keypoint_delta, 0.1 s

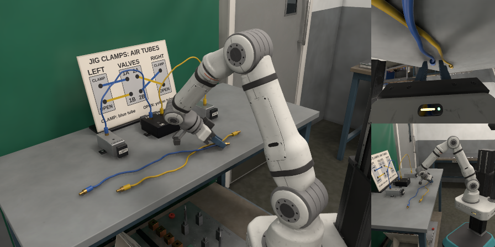R 110 579 1044, 71 67 22, -28 -2 96, 28. Base. Camera 598, -1 43 90, 100 3 0

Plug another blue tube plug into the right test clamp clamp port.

R500505501492501525508502471 B500500500
